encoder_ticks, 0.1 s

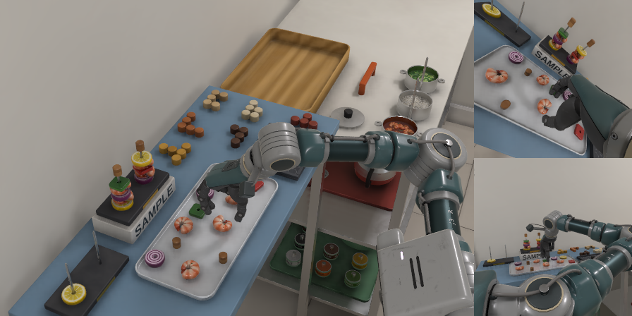R joints 114 65 -95 111 83 -73 39, 539 -221 50, 1 0 -100, 99 16 1, 48, tips 15 15 125, 24 78 126, 7 78 125, -9 41 66, -21 39 59. Torso joints 455. Base. Camera 27 513 957, 42 -64 -65, -83 -55 0
3350,2785,970,3306,2989,1218,2493,48,15,15,125,24,78,126,7,78,125,-9,41,66,-21,39,59,455,0,0,2048

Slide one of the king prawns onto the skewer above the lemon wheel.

3345,2785,968,3307,2985,1223,2494,49,15,14,125,24,78,126,7,78,125,-10,41,65,-21,40,59,455,0,0,2048
